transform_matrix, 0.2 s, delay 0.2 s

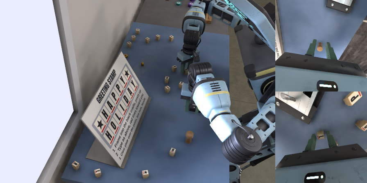R 410 -148 31, 0 0 -100, 79 61 0, 35. L 403 234 130, 0 0 -100, -99 12 0, 32. Base. Camera 563 1089 1033, 6 -72 -69, -99 -10 2
right matrix: -0.608 0.794 -0.001 0.410 0.794 0.608 0.002 -0.148 0.002 0.001 -1.000 0.031; gripper: 0.035
left matrix: -0.118 -0.993 -0.002 0.403 -0.993 0.118 -0.004 0.234 0.004 0.002 -1.000 0.130; gripper: 0.032
base: 0.000 0.000 0.000

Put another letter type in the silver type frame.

right matrix: -0.608 0.794 0.001 0.410 0.794 0.608 0.003 -0.148 0.002 0.003 -1.000 0.030; gripper: 0.009
left matrix: -0.118 -0.993 -0.002 0.402 -0.993 0.118 -0.004 0.234 0.005 0.002 -1.000 0.130
